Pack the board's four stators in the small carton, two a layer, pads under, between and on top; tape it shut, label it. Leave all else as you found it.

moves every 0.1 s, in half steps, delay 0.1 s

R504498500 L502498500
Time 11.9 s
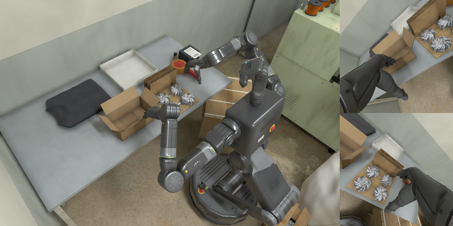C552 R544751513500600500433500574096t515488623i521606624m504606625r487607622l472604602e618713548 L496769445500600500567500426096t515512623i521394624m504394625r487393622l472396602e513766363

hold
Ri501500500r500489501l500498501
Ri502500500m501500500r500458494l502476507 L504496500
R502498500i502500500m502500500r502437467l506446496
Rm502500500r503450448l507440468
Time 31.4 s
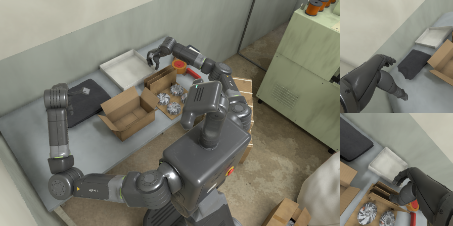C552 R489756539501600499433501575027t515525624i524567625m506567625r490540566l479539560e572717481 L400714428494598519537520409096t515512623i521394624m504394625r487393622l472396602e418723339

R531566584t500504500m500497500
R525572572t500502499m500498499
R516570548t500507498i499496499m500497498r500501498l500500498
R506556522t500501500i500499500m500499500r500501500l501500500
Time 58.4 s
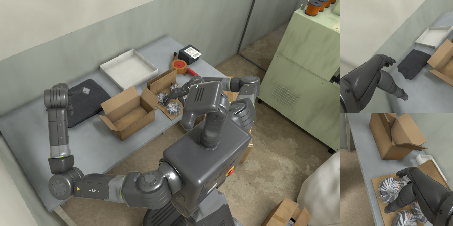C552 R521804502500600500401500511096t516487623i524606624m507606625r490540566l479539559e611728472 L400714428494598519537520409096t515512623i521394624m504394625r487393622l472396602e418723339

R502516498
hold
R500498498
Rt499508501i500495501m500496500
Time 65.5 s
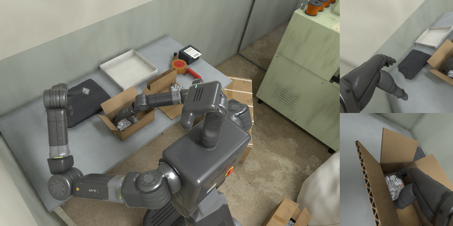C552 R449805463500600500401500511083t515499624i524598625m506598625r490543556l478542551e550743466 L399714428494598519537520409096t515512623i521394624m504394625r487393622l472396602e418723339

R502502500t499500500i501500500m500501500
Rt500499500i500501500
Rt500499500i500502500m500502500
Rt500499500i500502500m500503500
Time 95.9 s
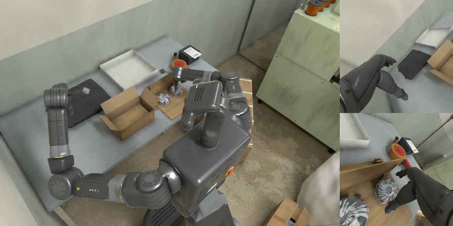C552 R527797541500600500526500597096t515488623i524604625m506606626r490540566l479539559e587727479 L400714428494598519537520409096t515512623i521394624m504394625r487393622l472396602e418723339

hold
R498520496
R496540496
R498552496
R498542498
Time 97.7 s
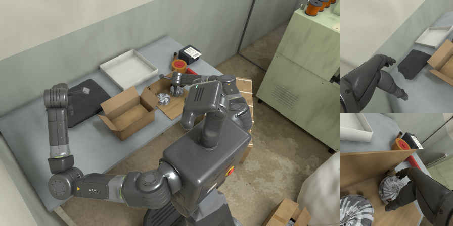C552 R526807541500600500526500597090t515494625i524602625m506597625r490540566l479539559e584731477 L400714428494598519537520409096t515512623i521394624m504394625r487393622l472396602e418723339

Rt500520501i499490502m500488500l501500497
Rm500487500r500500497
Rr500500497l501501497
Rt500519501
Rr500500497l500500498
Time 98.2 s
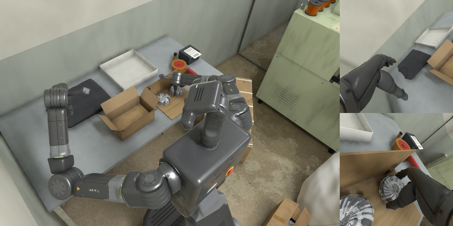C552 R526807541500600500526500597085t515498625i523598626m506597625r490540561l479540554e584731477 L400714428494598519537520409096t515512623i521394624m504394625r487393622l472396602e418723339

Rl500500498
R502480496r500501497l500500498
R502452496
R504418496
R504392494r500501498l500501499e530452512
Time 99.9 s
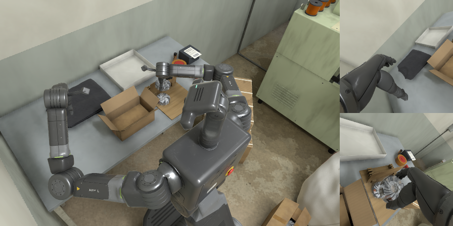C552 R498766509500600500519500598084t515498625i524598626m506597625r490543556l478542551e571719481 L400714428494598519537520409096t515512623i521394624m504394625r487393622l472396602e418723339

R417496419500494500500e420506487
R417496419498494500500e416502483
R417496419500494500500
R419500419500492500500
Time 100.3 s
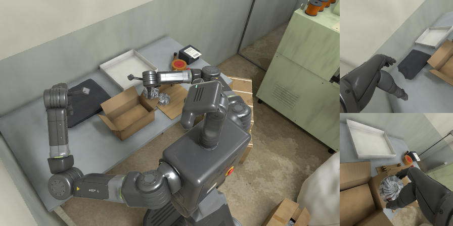C552 R481766493500600500515500599084t515498625i524598626m506597625r490543556l478542551e554721477 L399714428494598519537520409096t515512623i521394624m504394625r487393622l472396602e418723339

R433510433
R460526456500496502500
R484532480
hold
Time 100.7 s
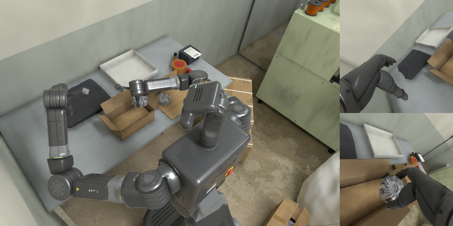C552 R470770481500600500511500599084t515498625i524598626m506597625r490543556l478542551e545724472 L399714428495598519537520409096t515512623i521394624m504394625r487393622l472396602e418723339

R502502500
hold
hold
hold
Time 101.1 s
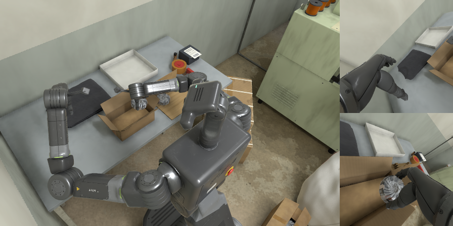C552 R469772481500600500511500599084t515498625i524598626m506597625r490543556l478542551e544725472 L399714428494598519537520409096t515512623i521394624m504394625r487393622l472396602e418723339

hold
R504496500
hold
hold
R504496500
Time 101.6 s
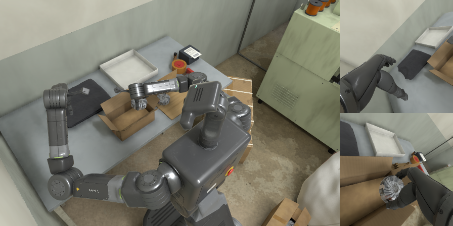C552 R469772481500600500511500599084t515498625i524598626m506597625r490543556l478542551e545725472 L399714428494598519537520409096t515512623i521394624m504394625r487393622l472396602e418723339

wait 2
R502526498
R502556498e498522492
R504580496e498532488
R502582498e498532486
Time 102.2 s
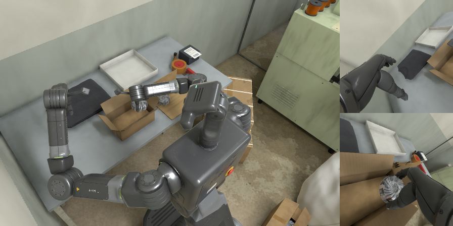C552 R469779481500600500511500599084t515498625i524598626m506597625r490543556l478542551e545729471 L399714428494598519537520409096t515512623i521394624m504394625r487393622l472396602e418723339

R502576498500500500500
R504562498
R504542498
R502530498t499514501i499495501m501491500
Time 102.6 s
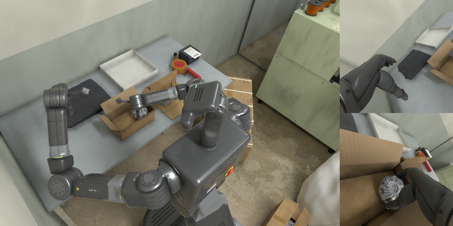C552 R470794480501600500511500599084t515498625i524598626m506597625r490543556l478542551e544735468 L399714428494598519537520409096t515512623i521394624m504394625r487393622l472396602e418723339

R502514500t500505500i500498500m500497500
Rt500499500i500501500m500501500
Ri500502500m500501500
Rt500499500m500502500
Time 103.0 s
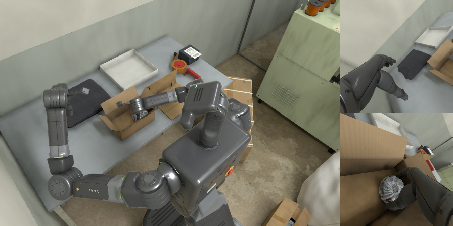C552 R470798480500600500511500599088t515496624i524599626m506598625r490543556l478542551e544736468 L399714428494598519537520409096t515512623i521394624m504394625r487393622l472396602e418723339

Rt500498500i500502500m500502500
Rt500494499i500503499m500507500r500499501l500499501
Rt501493499i500504499m500507500r500499502l501497503
Rr500498506l500499504
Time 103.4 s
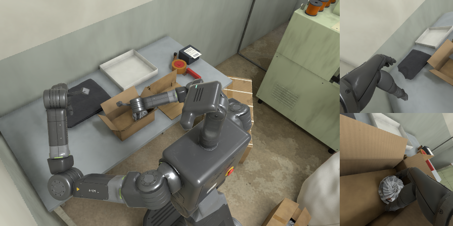C552 R470797480500600500511500599096t515490624i524602626m506604626r490542557l478540552e544736468 L399714428494598519537520409096t515512623i521394624m504394625r487393622l472396602e418723339

Ri500504499r500499504l501499503
Rr500499507l501500506
hold
Rr500499503
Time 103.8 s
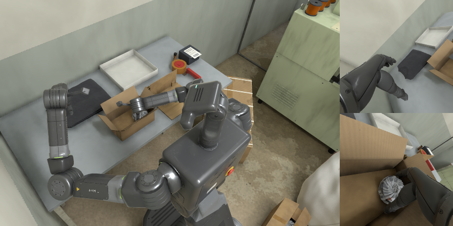C552 R470797480500600500511500599096t516488623i524604625m506606625r490541564l479539558e544736468 L399714428494598519537520409096t515512623i521394624m504394625r487393622l472396602e418723339

Rr500500502
hold
Rr500500501
R502482500
R502456500
R502424500
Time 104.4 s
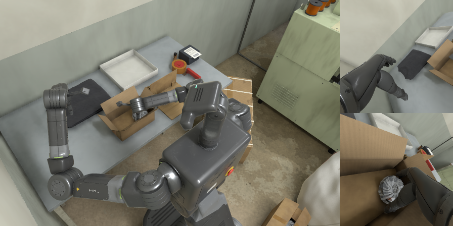C552 R470796480500600500511500599096t516488623i524604625m506606625r490540566l479539559e545734468 L399714428494598519537520409096t515512623i521394624m504394625r487393622l472396602e418723339

R502404500e500454520
R508392508
R522396518500502500500
R542416536500506500500
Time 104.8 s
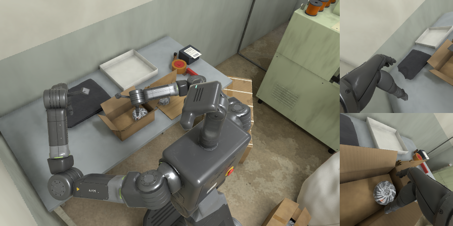C552 R470777481500600500511500599096t516488623i524604625m506606625r490540566l479539559e546725473 L399714428495598519537520409096t515512623i521394624m504394625r487393622l472396602e418723339

R562446558500508500500
R577474571500508500500e568482527
R581490577500508500500e576482525
R583496577500510500500
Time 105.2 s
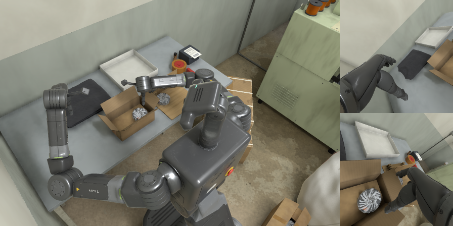C552 R482767493500600500516500599096t516488623i524604625m506606625r490540566l479539559e559721478 L399714428495598520537520409096t515512623i521394624m504394625r487393622l472396602e418723339

R583498577500510500500
R579506575500510500500
R577518575500510500500
R565540568500508500500
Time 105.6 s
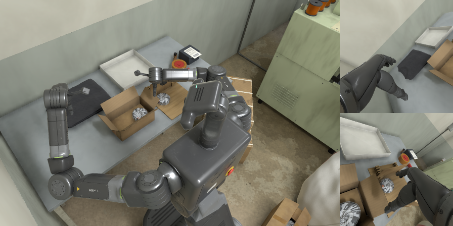C552 R497768509500600500523500597096t516488623i524604625m506606625r490540566l479539559e573721481 L400714428494598519537520409096t515512623i521394624m504394625r487393622l472396602e418723339

R544568554500506500500e526514498
R522590536
R504602520
R496594510
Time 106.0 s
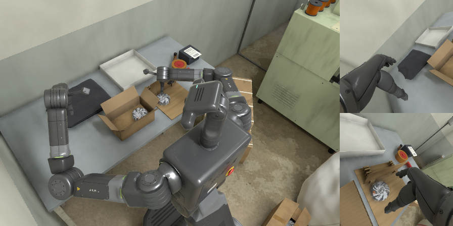C552 R505783519500600499526501597096t516488623i524604625m506606625r490540566l479539559e576726480 L400714428494598519537520409096t515512623i521394624m504394625r487393622l472396602e418723339

R494574504
R496546502
R500520500
hold
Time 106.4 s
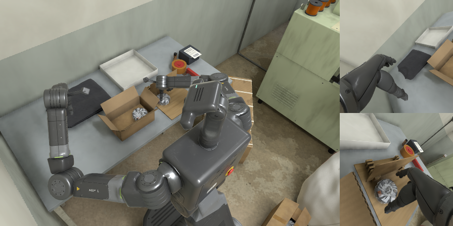C552 R504797520500600500526500597096t516488623i524604625m506606625r490540566l479539559e573731478 L399714428494598519537520409096t515512623i521394624m504394625r487393622l472396602e418723339

hold
R500510498
R500524498
R500534496
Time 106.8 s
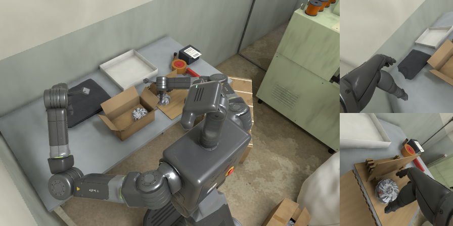C552 R504799520500600500526500597096t516488623i524604625m506606625r490540566l479539559e573732477 L400714428494598519537520409096t515512623i521394624m504394625r487393622l472396602e418723339

R500532498
R500530498
R502526498
R502516498
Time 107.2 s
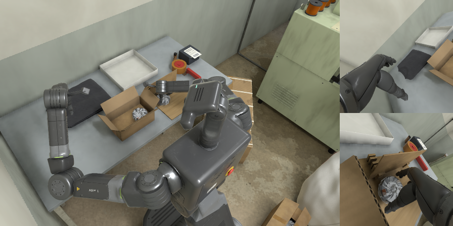C552 R503806520500600500526500597096t516488623i524604625m506606625r490540566l479539559e571735476 L399714428494598519537520409096t515512623i521394624m504394625r487393622l472396602e418723339

hold
hold
R500498498t499503501i500497501m500498500
Rt499505502i500495501m500495500
Ri500496500
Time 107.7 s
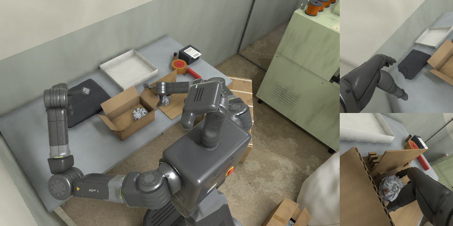C552 R503807520500600500526500597096t515490624i524602626m506604625r490540566l479539559e571735476 L400714428494598519537520409096t515512623i521394624m504394625r487393622l472396602e418723339

Rt500505501i500502500m500495500
Rt500501500m500495500
Rm500495500
Rm500495500
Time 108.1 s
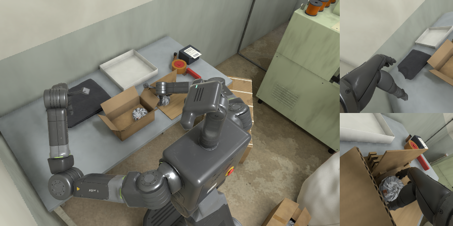C552 R503807520500600500526500597092t515493624i524603625m506598625r490540566l479539559e571735476 L399714428494598519537520409096t515512623i521394624m504394625r487393622l472396602e418723339

Rt500502501i500498501m500499500
Rt500510502i499494502m500496500r500500499l500500499
Rt500519502i499490502m500493500r500500497l500500497
Rt501523502i499489502m500489500
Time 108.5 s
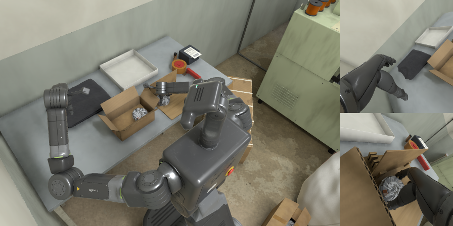C552 R503807520500600500526500597087t515496625i523599626m506597625r490540565l479539558e571735475 L400714428494598519537520409096t515512623i521394624m504394625r487393622l472396602e418723339

Rt500520502m500488500r500500497
Rm500487499r500500497l501501498
Ri500493501l501501498
Rm500487500r500500497l501501498
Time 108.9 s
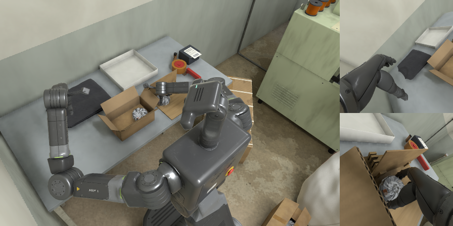C552 R503807520500600500526500597085t515497625i524597626m506597625r490540561l479540555e571735475 L399714428494598519537520409096t515512623i521394624m504394625r487393622l472396602e418723339

Rm500488500l500500498
R502480498r500501497l500500498e500486506
R504452496
R506416496r500501498l500501498
R506394492
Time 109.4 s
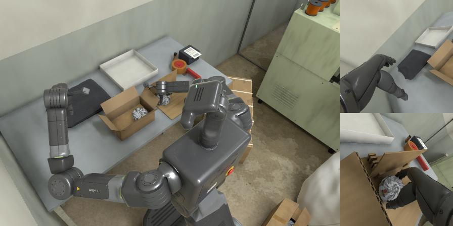C552 R504801520500600500526500597085t515497625i524597626m506597625r490541558l479540553e573731477 L399714428494598519537520409096t515512623i521394624m504394625r487393622l472396602e418723339

R506380492m500487500r500501498
R504378490e514450516
R494384482e502452514
R476398466500498498500e482460510
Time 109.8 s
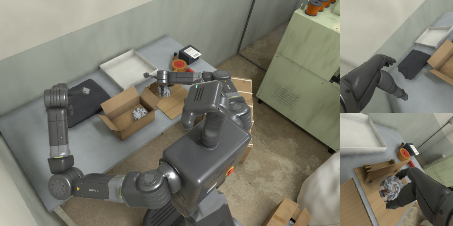C552 R505779518500600500526500597085t515497625i524597626m506597625r490542556l478541551e577722480 L400714428494598519537520409096t515512623i521394624m504394625r487393622l472396602e418723339

R452424444500496498500e458476504
R431456427500494500500e438492498
R421482419500494500500e428502493
R417494417500494500500e420506487
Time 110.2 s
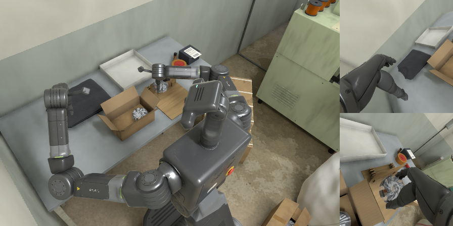C552 R495767507500600500523500597085t515497625i524597626m506597625r490542556l478541551e566720480 L400714428494598519537520409096t515512623i521394624m504394625r487393622l472396602e418723339

R415496417500494500500
R417496419498492500500
R417496417498492500500
R419496419500494500500
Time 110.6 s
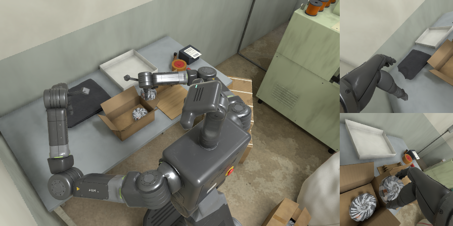C552 R478766491500600500518500598085t515497625i524597626m506597625r490542556l478541551e550721475 L399714428494598519537520409096t515512623i521394624m504394625r487393622l472396602e418723339

R417498419500494500500e410500459
R417498419500494502500e414484459
R419496419500492502500e414476455
R421498421e418482447
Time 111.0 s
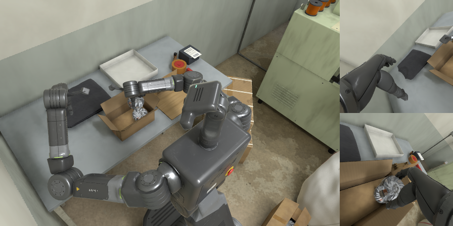C552 R461767474500600500514500599085t515497625i524597626m506597625r490542556l478541551e532720467 L399714428494598519537520409096t515512623i521394624m504394625r487393622l472396602e418723339

R435508434500494500500e432496449
R458526456e458510460
R482532480
R498518494
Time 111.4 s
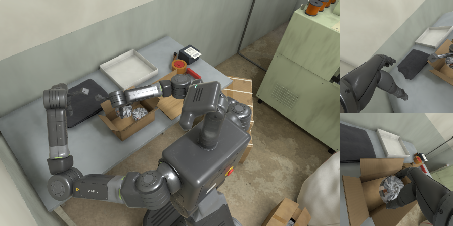C552 R449770462501600500511500599085t515497625i524597626m506597625r490542556l478541551e523721458 L399714428495598519537520409096t515512623i521394624m504394625r487393622l472396602e418723339

hold
hold
Rt499518502r499501500
R502500498
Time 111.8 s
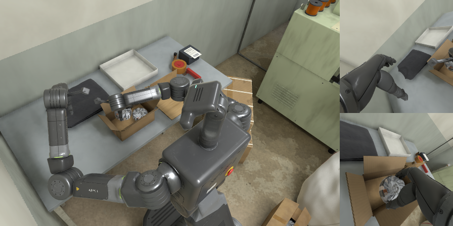C552 R449772462500600500511500599085t515497625i524597626m506597625r490542556l478541551e523721458 L399714428494598519537520409096t515512623i521394624m504394625r487393622l472396602e418723339

R502526500
R504554500
R504578500
R504584500
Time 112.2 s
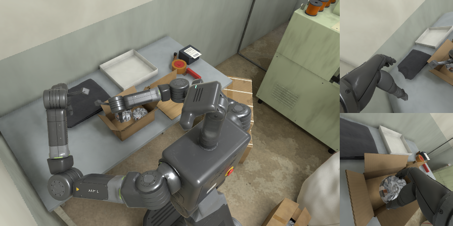C552 R449779462501600500511500599085t514497625i524597626m506597625r489543556l478541551e523726456 L399714428494598519537520409096t515512623i521394624m504394625r487393622l472396602e418723339

R504576500e498532482
R504560500
R502542500
R502530498t500514501i500495501m500490500
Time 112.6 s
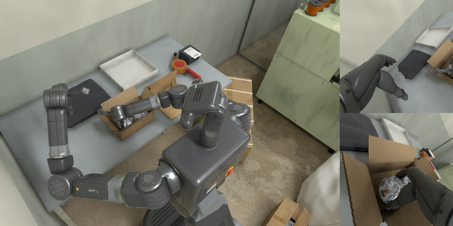C552 R449794462501600500511500599085t514497625i524597626m506597625r489543556l478541551e523732453 L399714428494598519537520409096t515512623i521394624m504394625r487393622l472396602e418723339

R502514498t500504500i500498500m500497500
Rt500499500i500501500m500501500
R504496500t500499500i500502500
Rt500499500i500502500m500502500
